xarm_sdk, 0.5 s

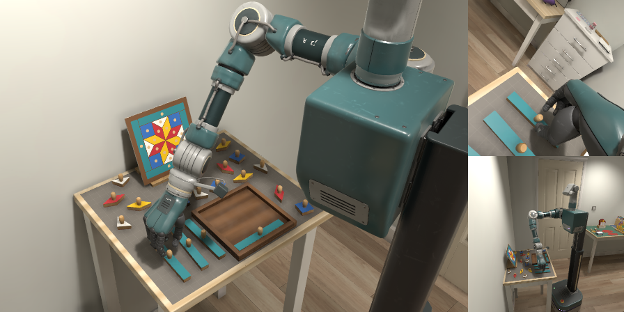R 408 118 48, 0 0 -100, 2 100 0, 13, tips 15 27 124, 15 66 126, 7 44 74, -10 41 66, -21 39 59. Camera -163 673 923, 46 -65 -61, -80 -60 3
arm.set_servo_cartesian([408.4, 117.6, 48.3, 179.9, -0.3, 178.8])
arm.set_gripper_position(114)
arm.move_thumb(15.1, 27.0, 124.2)
arm.move_index(14.9, 65.9, 125.7)
arm.move_middle(6.6, 43.9, 73.7)
arm.move_ring(-10.1, 40.5, 65.7)
arm.move_little(-21.0, 38.7, 59.3)

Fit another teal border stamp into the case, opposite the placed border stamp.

arm.set_servo_cartesian([409.1, 118.2, 28.7, 179.9, -0.2, 178.8])
arm.set_gripper_position(10)
arm.move_thumb(15.2, 34.0, 124.2)
arm.move_index(16.8, 54.5, 125.8)
arm.move_middle(6.5, 44.0, 73.9)
arm.move_ring(-10.2, 40.7, 65.2)
arm.move_little(-21.4, 39.1, 58.5)
